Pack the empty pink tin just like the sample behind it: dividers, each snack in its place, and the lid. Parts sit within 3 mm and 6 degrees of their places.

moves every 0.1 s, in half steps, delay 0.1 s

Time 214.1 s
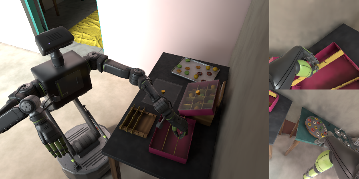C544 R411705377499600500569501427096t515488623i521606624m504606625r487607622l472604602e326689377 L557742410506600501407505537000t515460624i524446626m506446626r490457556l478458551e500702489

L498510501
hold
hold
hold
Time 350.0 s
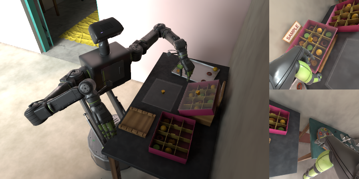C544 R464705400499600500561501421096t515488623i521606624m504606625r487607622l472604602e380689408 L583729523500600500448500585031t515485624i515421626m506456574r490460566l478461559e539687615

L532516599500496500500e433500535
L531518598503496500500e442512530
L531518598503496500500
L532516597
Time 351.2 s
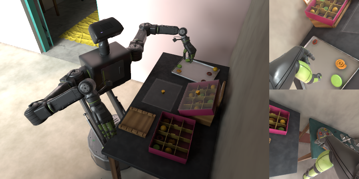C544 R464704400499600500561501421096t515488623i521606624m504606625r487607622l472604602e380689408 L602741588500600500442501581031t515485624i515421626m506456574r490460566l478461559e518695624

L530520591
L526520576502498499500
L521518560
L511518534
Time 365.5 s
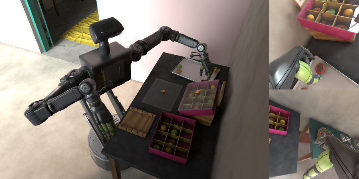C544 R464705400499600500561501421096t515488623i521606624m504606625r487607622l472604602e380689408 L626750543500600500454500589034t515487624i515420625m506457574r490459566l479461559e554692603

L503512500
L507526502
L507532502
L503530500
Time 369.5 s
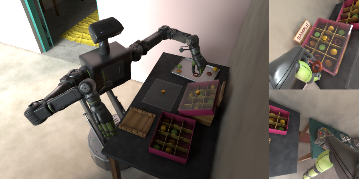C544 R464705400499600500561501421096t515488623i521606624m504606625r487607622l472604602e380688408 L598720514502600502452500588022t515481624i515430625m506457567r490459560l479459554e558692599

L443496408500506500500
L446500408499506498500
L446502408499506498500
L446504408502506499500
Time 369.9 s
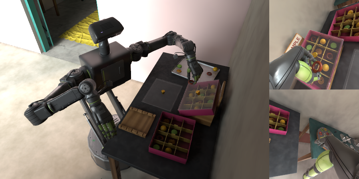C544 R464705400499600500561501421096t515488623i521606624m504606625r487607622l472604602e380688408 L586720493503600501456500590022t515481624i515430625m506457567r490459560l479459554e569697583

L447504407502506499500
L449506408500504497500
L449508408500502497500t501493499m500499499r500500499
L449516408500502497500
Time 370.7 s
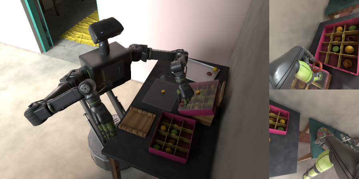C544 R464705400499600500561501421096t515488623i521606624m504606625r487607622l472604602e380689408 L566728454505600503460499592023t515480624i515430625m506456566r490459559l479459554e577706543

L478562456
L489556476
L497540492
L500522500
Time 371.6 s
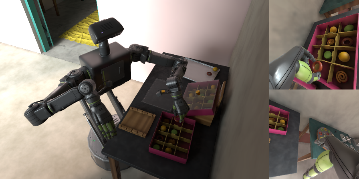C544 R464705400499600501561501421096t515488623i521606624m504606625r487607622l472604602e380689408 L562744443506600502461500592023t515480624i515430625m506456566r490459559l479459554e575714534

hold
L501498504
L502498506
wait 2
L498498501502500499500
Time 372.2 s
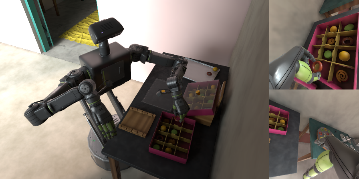C544 R464705400499600501561501421096t515488623i521606624m504606625r487607622l472604602e380689408 L562744444506600502461500592023t515480624i515430625m506456566r490459559l479459554e575714535

L498500501
L500510503
L499526506
L499538506
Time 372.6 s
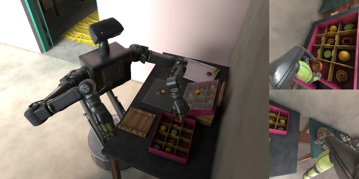C544 R464705400499600501561501421096t515488623i521606624m504606625r487607622l472604602e380689408 L562745444507600503461500592023t515480624i515430625m506456566r490459559l479459554e575714535

L501542504
L500536503
L498526501
L498514501
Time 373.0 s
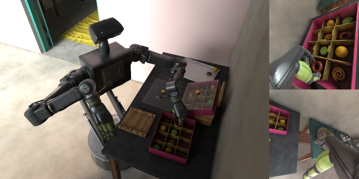C544 R464705400499600500561501421096t515488623i521606624m504606625r487607622l472604602e380689408 L562755444506600503461500592023t515480624i515430625m506456566r490459559l479459554e574719537

hold
hold
Lt501495499i500505499
L501496502t500498500i500502500
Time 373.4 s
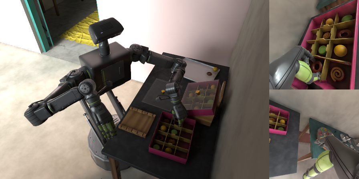C544 R464705400499600500561501421096t515488623i521606624m504606625r487607622l472604602e380689408 L562756444507600503461500592023t515480624i515430625m506456566r490459559l479459554e574719537

Lt500501500i500499500
L500494503t500502500i501498500
L500480503i500498500
L500462503i500500499
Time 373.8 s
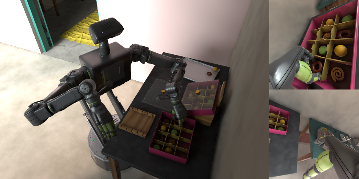C544 R464705400499600501561501421096t515488623i521606624m504606625r487607622l472604602e380689408 L562755444506600503461500592025t516482624i515428625m506456566r490459559l479459554e574719537

L501440504t500507500i500493500m500500501r500500501l500500501
L502424509t500505500i500492500m500501504r500501503l500501502
L511418530500504500500m500501505r500501505l500502503e512458519
L523418553m500500505r500501505l501502503e514458547
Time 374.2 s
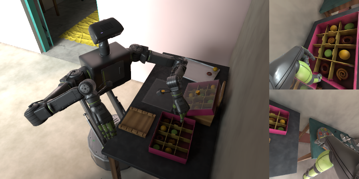C544 R464705400499600501561501421096t515488623i521606624m504606625r487607622l472604602e380689408 L562742445507600503461500592033t515487624i515421625m506456569r490459561l478460555e575714536

L534428573498504501500m500500504r500500502l501501504e510466568
L538440582498506501500r500500502l501500502e506470582
L542450586
L545456590501502502500m500500501l500500501
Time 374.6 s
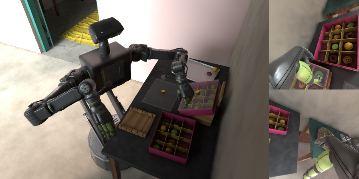C544 R464705400499600500561501421096t515488623i521606624m504606625r487607622l472604602e380689408 L571726464506600502465501594034t515487624i515420625m506457574r490460565l479461559e577704555

L547466590
L550472590500500503500
L552480589500498503500
L555488589500494500500
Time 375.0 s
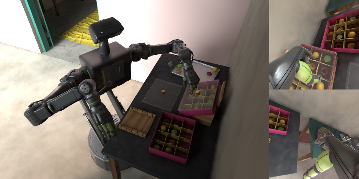C544 R464705400499600501561501421096t515488623i521606624m504606625r487607622l472604602e380689408 L582720484505600502465500594034t515487624i515420625m506457574r490460566l479461559e572700576

L557494590498492501500
L559498588500492503500
L559502588500492503500
L561506587500490503500e458478560
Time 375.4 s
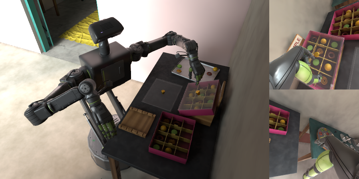C544 R464705400499600500561501421096t515488623i521606624m504606625r487607622l472604602e380689408 L595720504503600501459500591034t515487624i515420625m506457574r490460566l479461559e562694594

L562506586500490503500e461484548
L562506586498490501500e465486540
L564512585498492501500
L566518581498492501500
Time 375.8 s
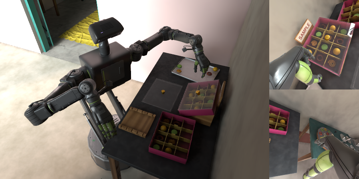C544 R464704400499600500561501421096t515488623i521606624m504606625r487607622l472604602e380689408 L607721521502600500453500588034t515487624i515420625m506457574r490460566l479461559e556691601

L564524579501492502500
L563526578501492502500
L565530576500492500500
L565530576502490499500
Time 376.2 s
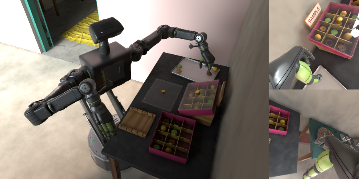C544 R464705400499600500561501421096t515488623i521606624m504606625r487607622l472604602e380689408 L623728541500600500448500585034t515487624i515420625m506457574r490460566l479461559e552689605

L565534576502490499500
L562538573500492500500
L561544572500492500500
L555548567502492499500
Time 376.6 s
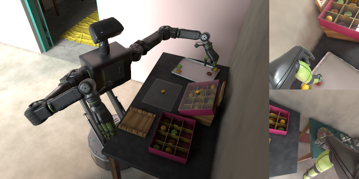C544 R464705400499600500561501421096t515488623i521606624m504606625r487607622l472604602e380689408 L637737558499600499442500582034t515487624i515420625m506457574r490460566l479461559e555691602

L543552552502494499500
L531552537502496499500
L515544519
L502530506502498499500
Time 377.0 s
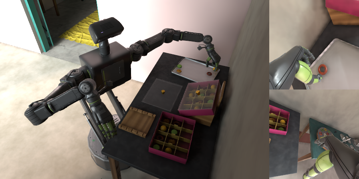C544 R464705400499600500561501421096t515488623i521606624m504606625r487607622l472604602e380689408 L645749566499600500440500580034t515487624i515420625m506457574r490460566l479461559e559694598

L500512500
hold
L499498498
hold
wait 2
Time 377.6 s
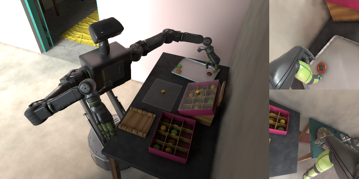C544 R464705400499600500561501421096t515488623i521606624m504606625r487607622l472604602e380689408 L645751567500600500439500579034t515487624i515420625m506457574r490460566l479461559e560694598

L496496498
L496496495
hold
hold
L497498500
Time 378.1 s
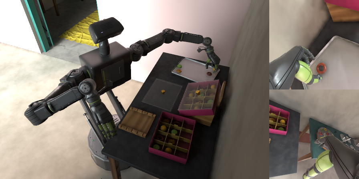C544 R464705400499600500561501421096t515488623i521606624m504606625r487607622l472604602e380689408 L645751566500600500439500579034t515487624i515420625m506457574r490460566l479461559e559694598

hold
L497504500
L498516501
L498526501
L498530501
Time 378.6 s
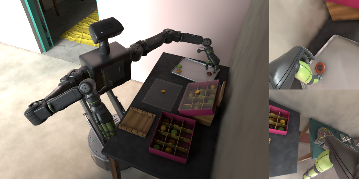C544 R464705400499600500561501421096t515488623i521606624m504606625r487607622l472604602e380689408 L644754566500600500439500579034t515487624i515420625m506457574r490460566l479461559e560694597

L497526500
L497518500
L496510498
hold
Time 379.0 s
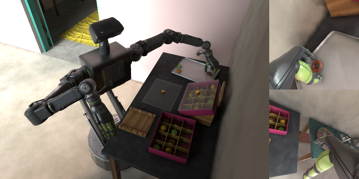C544 R464705400499600500561501421096t515488623i521606624m504606625r487607622l472604602e380689408 L644759566500600500439500579034t515487624i515420625m506457574r490460566l479461559e560695597

Lt500499500
hold
hold
Li500499500
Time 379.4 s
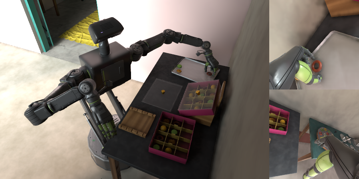C544 R464705400499600500561501421096t515488623i521606624m504606625r487607622l472604602e380689408 L644759566500600500439500579034t515487624i515420625m506457574r490460566l479461559e560695597

Lt500495500i500505500
hold
Lt500495500
Lt500495500i500505500
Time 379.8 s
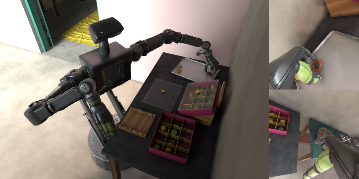C544 R464705400499600500561501421096t515488623i521606624m504606625r487607622l472604602e380689408 L644759566500600500439500579030t515485624i515423625m506457574r490460566l479461559e560695597

Li500505500
Lt500496500i500505500
Lt500496500i500505500
Lt500495500i500505500
Li500506500
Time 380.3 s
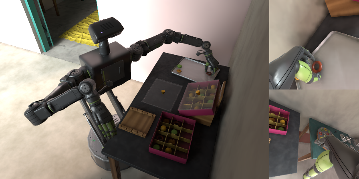C544 R464705400499600500561501421096t515488623i521606624m504606625r487607622l472604602e380689408 L644759566500600500439500579025t515482624i515428626m506457574r490460566l479461559e560695597

Lt500497499i500504499
Lt501495499i501507498m500500497r500499498l500499498
Lr500500497l501500497
Lt500493499i501507499m500500497r500500497l501500497
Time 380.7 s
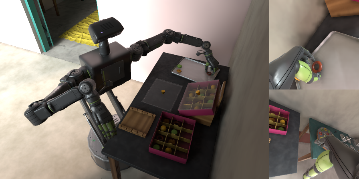C544 R464705400499600500561501421096t515488623i521606624m504606625r487607622l472604602e380689408 L644759566500600500439500579023t515481624i515430625m506457573r490459565l478461558e560695597

Lm500500497r500500497l501499498
Lm500500497r500500497l500499498
hold
Lm500500497r500499498l500499498
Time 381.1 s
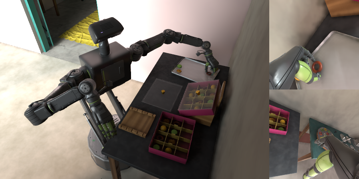C544 R464705400499600500561501421096t515488623i521606624m504606625r487607622l472604602e380689408 L644759566500600500439500579023t515481624i515430625m507456569r490460561l479460555e560695597

L500492500
L500476500
L493462491
L477454477
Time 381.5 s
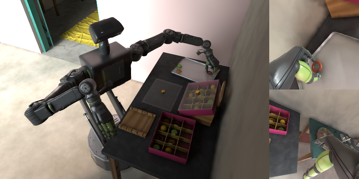C544 R464705400499600500561501421096t515488623i521606624m504606625r487607622l472604602e380689408 L644755566500600500439500579023t515481624i515430625m507456566r490459560l479459554e559694598

L464448460
L453442446497502500500
L444440435
L439440431500502500500e476486521
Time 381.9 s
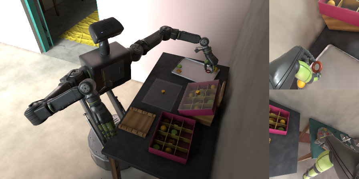C544 R464705400499600500561501421096t515488623i521606624m504606625r487607622l472604602e380689408 L634743554500600500440501580023t515481624i515430625m507456566r490459560l479459554e553689604

L438440427500502500500e484496515
L439440426498502501500e489492509
L438442424498502501500e497494502
L437448422e503502498
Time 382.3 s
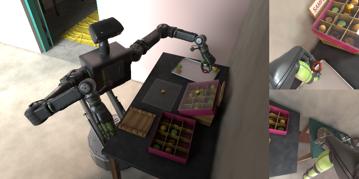C544 R464705400499600500561501421096t515488623i521606624m504606625r487607622l472604602e380689408 L621731538501600500441500581023t515481624i515430625m507456566r490459560l479459554e551688606

L439448418498504501500e515500486
L439454418e521508481
L439458416498504501500
L441462412
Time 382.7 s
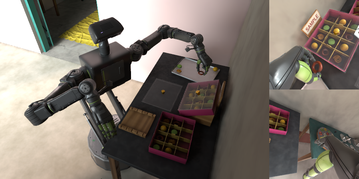C544 R464705400499600500561501421096t515488623i521606624m504606625r487607622l472604602e380689408 L608720520501600499443501582023t515481624i515430625m507456566r490459560l479459554e555690602

L443472408500502500500
L445480406500504500500
L448488404497506500500
L451496401
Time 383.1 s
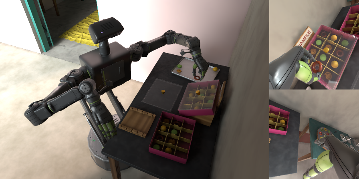C544 R464705400499600500561501421096t515488623i521606624m504606625r487607622l472604602e380689408 L597716499501600499445502583023t515481624i515430625m507456566r490459560l479459554e566696588

L451500399497504500500
L451500399498506497500
L454504399498506497500
L458512401499504498500
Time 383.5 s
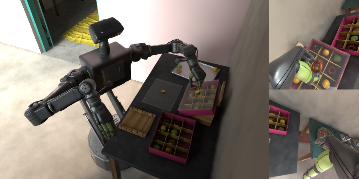C544 R464705400499600500561501421096t515488623i521606624m504606625r487607622l472604602e380689408 L588717479502600497448504585023t515481624i515430625m507456566r490459560l479459554e573702572

L459518402500504500500e515514405
L461520401497506500500
L462520400497506500500
L464524402499506498500
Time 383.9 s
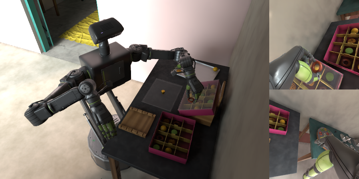C544 R464705400499600500561501421096t515488623i521606624m504606625r487607622l472604602e380689408 L579722453501600496451504587023t515481624i515430625m507456566r490459560l479459554e577707545

L465524403
L466524402499504498500
L465526400497506500500
L465528403497506500500
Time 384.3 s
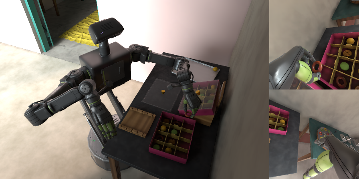C544 R464705400499600500561501421096t515488623i521606624m504606625r487607622l472604602e380689408 L572728431502600496455504589023t515481624i515430625m507456566r490459560l479459554e573710524

L465528403499504498500
L468528403499504498500
L468530403497506500500e455496416
L468530403497506500500
